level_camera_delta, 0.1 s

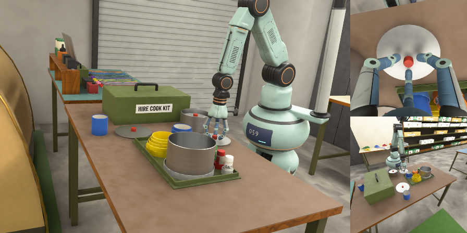R 229 462 1332, 0 100 0, -21 0 -98, 41, tips 0 -28 147, 24 14 147, -25 14 147. Base. Camera 490, 3 28 96, 100 -9 0

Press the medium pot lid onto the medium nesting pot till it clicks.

R500501500500500500501t500500500i500500500m500500500 B500500500
